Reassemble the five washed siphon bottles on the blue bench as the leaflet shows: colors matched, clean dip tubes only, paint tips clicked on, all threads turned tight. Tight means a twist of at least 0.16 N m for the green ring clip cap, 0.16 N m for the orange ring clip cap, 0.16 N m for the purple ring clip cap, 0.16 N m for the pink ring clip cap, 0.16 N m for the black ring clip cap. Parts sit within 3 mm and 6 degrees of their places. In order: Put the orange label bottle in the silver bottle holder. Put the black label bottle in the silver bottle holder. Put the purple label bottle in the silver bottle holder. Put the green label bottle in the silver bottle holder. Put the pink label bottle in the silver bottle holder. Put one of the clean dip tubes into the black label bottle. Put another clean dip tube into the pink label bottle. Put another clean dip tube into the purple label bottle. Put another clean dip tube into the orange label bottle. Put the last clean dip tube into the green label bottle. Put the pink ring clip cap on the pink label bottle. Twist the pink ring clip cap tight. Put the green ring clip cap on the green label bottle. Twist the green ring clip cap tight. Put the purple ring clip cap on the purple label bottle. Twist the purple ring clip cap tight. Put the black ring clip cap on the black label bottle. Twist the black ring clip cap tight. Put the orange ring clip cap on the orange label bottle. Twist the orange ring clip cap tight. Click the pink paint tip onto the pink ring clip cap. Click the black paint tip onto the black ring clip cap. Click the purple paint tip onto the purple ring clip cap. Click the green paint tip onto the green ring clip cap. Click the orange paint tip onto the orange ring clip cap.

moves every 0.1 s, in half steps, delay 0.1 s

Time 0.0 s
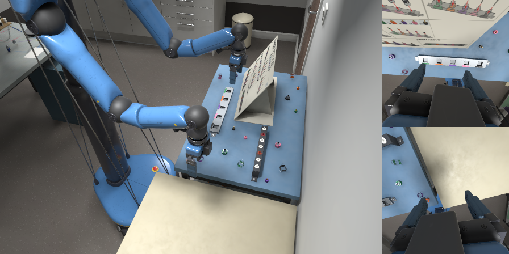C545 R500706409500600500458500409094e431668444 L548706540500600500458500409094e473672556

hold
R487496503497502495500 L502492510496502492500
R469490506493504487500 L508482525491506480500
R444482512489506478500 L511472540484508469500
R421474515485508470500 L511464550480510461500
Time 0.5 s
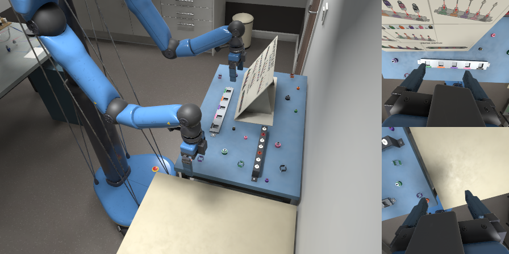C545 R496705409507600496456500410094e426671446 L550704544510599495456500410094e471673558

R409470517484510469500 L509470546481510464500
R407468517484512472500 L506484533486508473500
R407470517488512477500 L505496517491504485500
R407472517490512484500 L505502504
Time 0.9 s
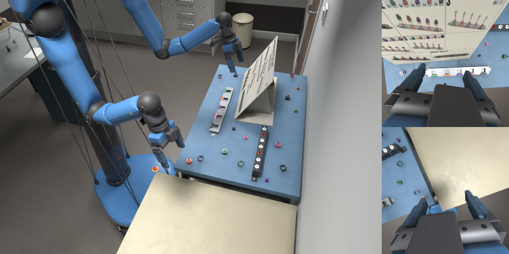C545 R475698413528594483449500414094e402681457 L551699552533593481450500414094e461678564

R412476516493512492500
R419482514498510499500
R433492513500508500500
R454502509
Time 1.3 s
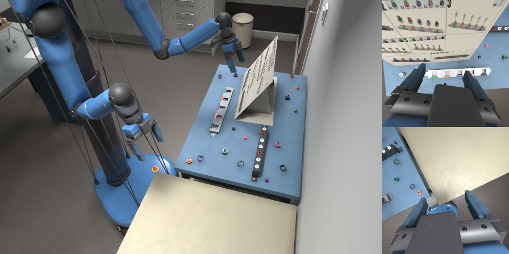C545 R455693417532592477442500418094e382683469 L552699552533592480450500414094e460678564

R475506505
R490502502502502501500
hold
hold
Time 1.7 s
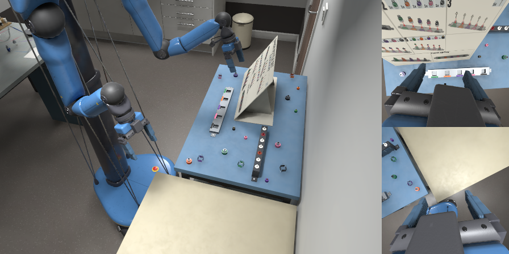C545 R452694418532592477441500419094e379683471 L552699552533592480450500414094e460678564

hold
R500500500 B500501500
B500505499
B500510498
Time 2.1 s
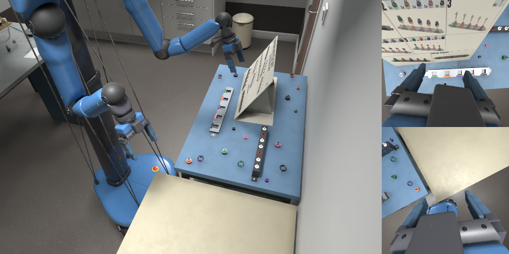C545 R452694418532592478441500419094e379683471 L552699552533592481450500414094e460678565

B500515498
B499520498
B499525497
B499530495
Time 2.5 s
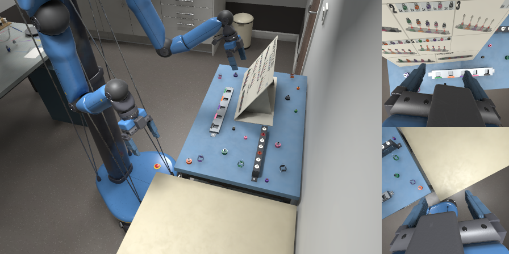C545 R455694426531592477440501420094e382683480 L556699559533592480449500414094e464678572

B500534495
B500537495
B499541494
B499544493
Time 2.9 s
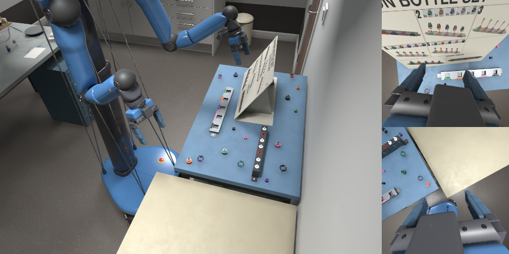C545 R459694438531592477439501421094e387683490 L562699570533592480448500415094e469678582

B499548493
B499550493
B499553492
B500554492
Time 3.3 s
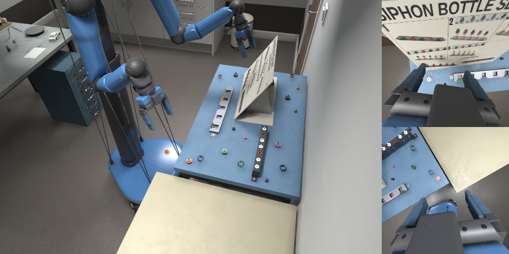C545 R466694456531592476437500422094e394683510 L572699586532592479446500416094e479678600

B499556492
B499557492
B499558491
B499558491
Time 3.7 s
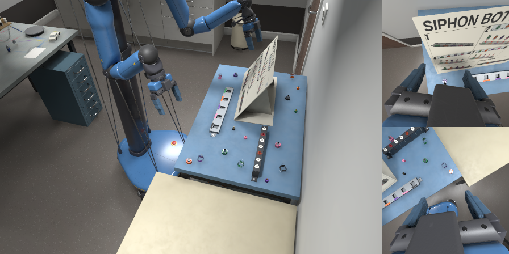C545 R474694477530592475435500424094e404683532 L584699604532592478444500417094e491678620

B499558492
B499557492
B499556492
B499555492
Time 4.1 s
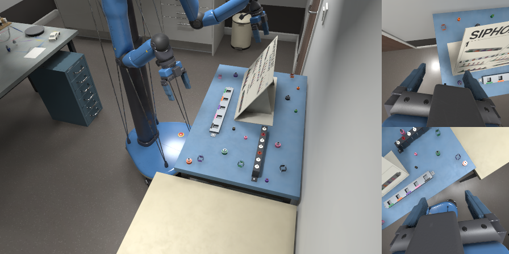C545 R483694499529592474433500425094e415683555 L596699623531592477442500419094e504678641

B500553492
B500550493
B499547493
B499544493
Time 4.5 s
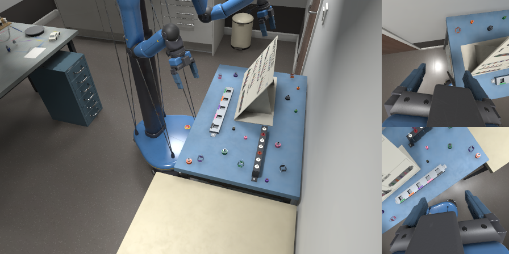C545 R493694518529592474432500427094e425683576 L608699639531592476440500420094e516678660

B499541494
B499537495
B499533495
B500529496
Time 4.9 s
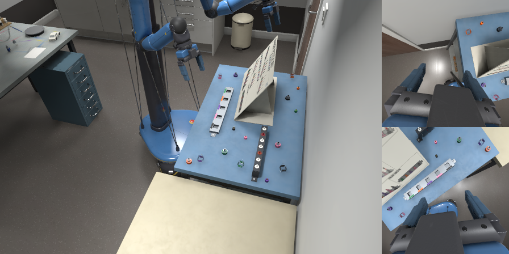C545 R499694532528592473430500428094e434683593 L617699651530592476438500421094e526678674

B500525497
B499520497
B499515497
B500510498
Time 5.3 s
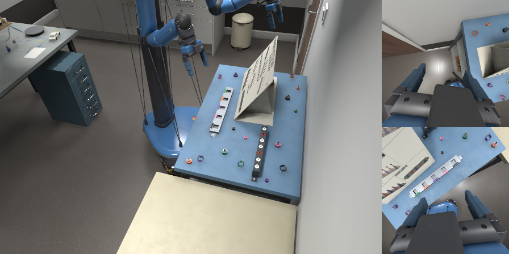C545 R504694540528592473430500429094e439683603 L623699658530592476437499422094e533678683

hold
hold
hold
hold
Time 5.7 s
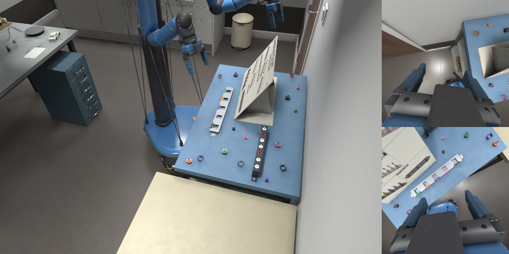C545 R504694541528592473429500429094e440683605 L623699659530592476437500422094e534678685

hold
hold
hold
hold
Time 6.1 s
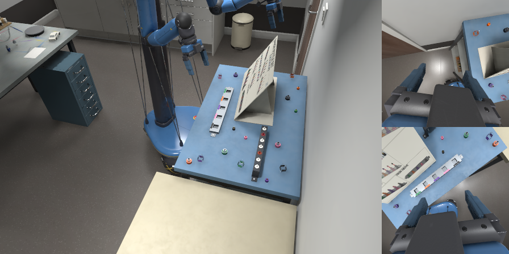C545 R504694541528592473429500429094e440683605 L623699659530592476437500422094e534678685

hold
R498498499 L499498494500502500462
R498486499 L506498477500512500500
R500472500 L511498455502524501500
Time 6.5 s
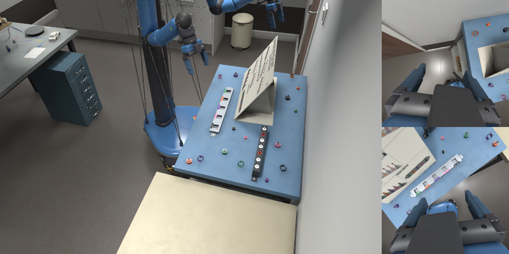C545 R504694541528592473429500429094e440683605 L623699658529592475436500423094e534678685

R502472501 L518496430502536501500
R502478501 L525496409502546501500
R501488498 L525494399502552501500
L525494399502552501500
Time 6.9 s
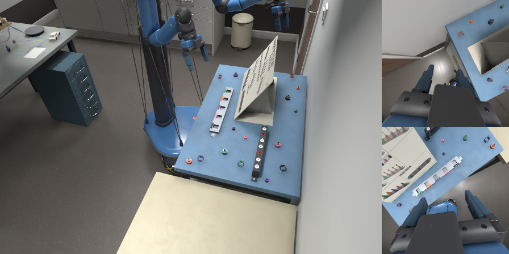C545 R504688541528592473429500429094e443683602 L628698641520593469416500446056e543674680

R498498499 L524494401502552501500
L522492402501552498500
L524492401501552498500
L524494404500552500500
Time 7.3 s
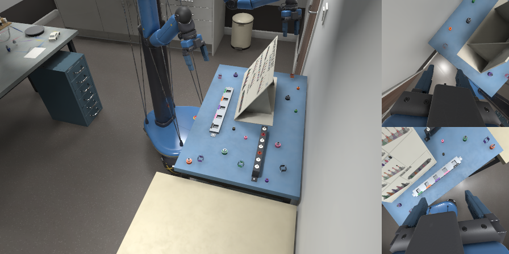C545 R504688541528592473429500429094e444683601 L634697619506594465401500484056e557664670

L523496411500548500500
L519500425501540498500
L514506447501528498500
R499500502 L510510469501518498500
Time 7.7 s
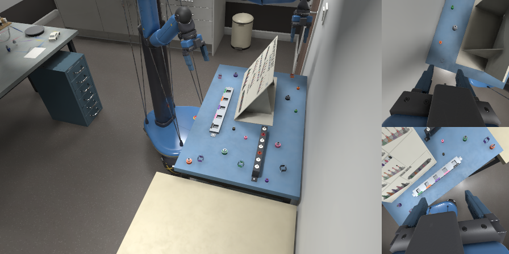C545 R504688541528592473429500429094e444683601 L638698599493594466402500519056e571644656

L504506488
L500500497500502500500
hold
hold
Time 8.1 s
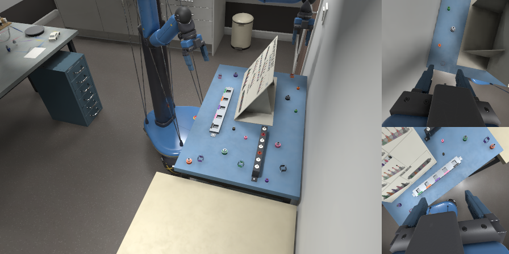C545 R504688541528592473429500429094e443683601 L639698598492594467403500523056e573641654

L502502501
R500506500e500506500 L500508500e499510502
R500518500e500518500 L500518500e499522502
R500530500e501532498 L500530500e499534502
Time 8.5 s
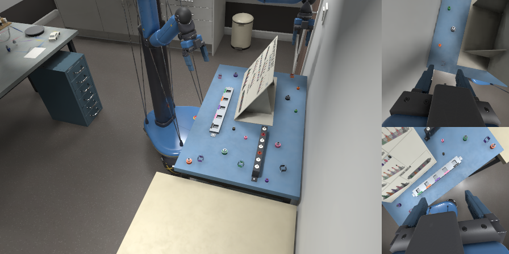C545 R504690541528592473429500429094e443685602 L639701598492594467403500523056e573643654

R500540500e500540500 L500538500e500540500
R500548500e496542505 L500548500e500542500
R500550500e495540506 L500552500e500542500
R500548500e496540505 L500548500e500542500
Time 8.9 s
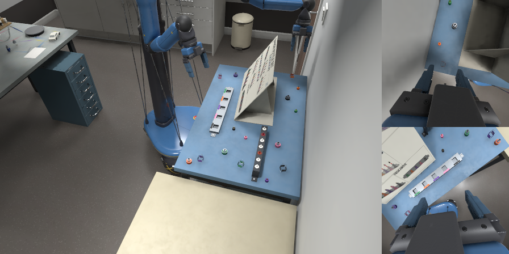C545 R504699541528592473429500429094e443692602 L639710598492594467403500523056e573649654

R500542500e499540502 L500542500e499542502
R499540502e500540500 L500538500e499542502
R499540502e500540500 L500538500e499542502
R500540500e500542500 L500540500e499542502
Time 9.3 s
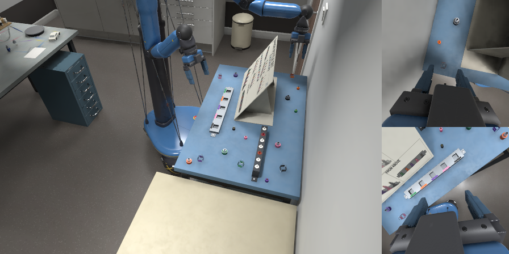C545 R504710541528592473429500429094e442703603 L639720598492594467403500523056e573661654

R500538500e501542498 L500540500e499542502
R498540499e501542498 L500540500e499544502
R498540499e501542498 L500540500e499544502
R500540500e501542498 L499540502e499544502
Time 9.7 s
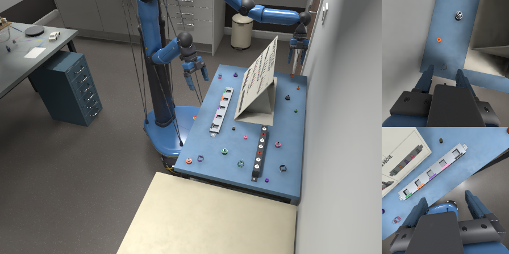C545 R504718541528592473429500429094e442711602 L639729598492594467403500523056e573668654

R500542500e500540500 L500542500e499542502
R500538500e501540498 L500538500e500542500
R499528502e506542492 L500526500e499542502
R500514500e505528494 L500514500e499530502
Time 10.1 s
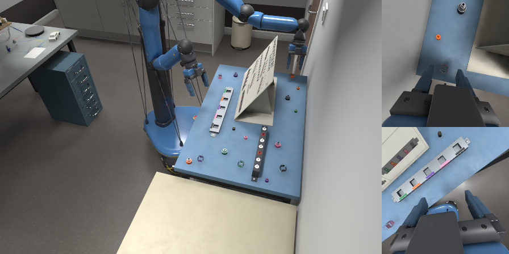C545 R504727541528592473429500429094e443720602 L639737598492594467403500523056e573677654

R500504500
L500500500
hold
hold
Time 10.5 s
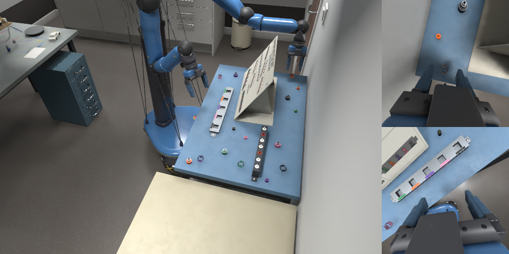C545 R504728541528592473429500429094e444723601 L639738598492594467403500523056e573681654

hold
L500524500498500499500
L501544498
L500546500
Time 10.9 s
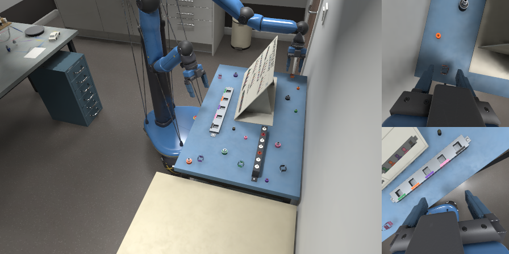C545 R504728541528592473429500429094e444723601 L639743598492594466403500523056e573681654

L500534500
L500520500
hold
L500500500
